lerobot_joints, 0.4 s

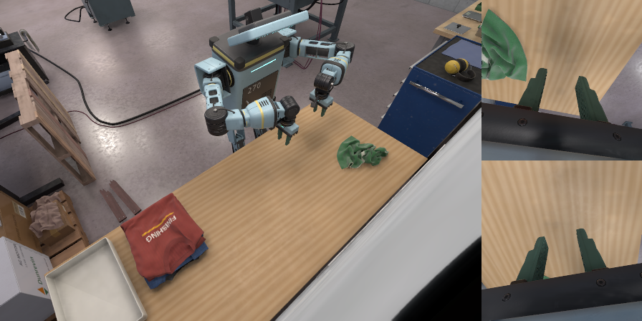R joints 105 37 -92 105 -82 92 -23, 425 -157 305, -1 0 -100, -100 -1 1, 40. L joints 103 29 -90 106 94 -101 -13, 406 132 302, 0 17 -99, -100 -1 0, 40. Torso joints 519. Base. Camera 929 -811 1207, -48 37 -80, 64 77 -3
{"right_j1.pos": 105.4, "right_j2.pos": 37.3, "right_j3.pos": -91.5, "right_j4.pos": 105.1, "right_j5.pos": -82.4, "right_j6.pos": 91.9, "right_j7.pos": -22.9, "right_grip.pos": 36, "left_j1.pos": 103.4, "left_j2.pos": 29.1, "left_j3.pos": -89.7, "left_j4.pos": 105.7, "left_j5.pos": 93.9, "left_j6.pos": -101.4, "left_j7.pos": -13.0, "left_grip.pos": 37, "t1.pos": 518.7, "forward.pos": 0.0, "left.pos": 0.0, "turn_left.pos": 0.0}

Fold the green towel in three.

{"right_j1.pos": 105.4, "right_j2.pos": 37.5, "right_j3.pos": -91.5, "right_j4.pos": 105.2, "right_j5.pos": -82.4, "right_j6.pos": 91.9, "right_j7.pos": -23.0, "right_grip.pos": 36, "left_j1.pos": 103.4, "left_j2.pos": 29.0, "left_j3.pos": -89.7, "left_j4.pos": 105.7, "left_j5.pos": 93.9, "left_j6.pos": -101.4, "left_j7.pos": -12.9, "left_grip.pos": 37, "t1.pos": 518.7, "forward.pos": 5.1, "left.pos": 59.8, "turn_left.pos": 0.0}
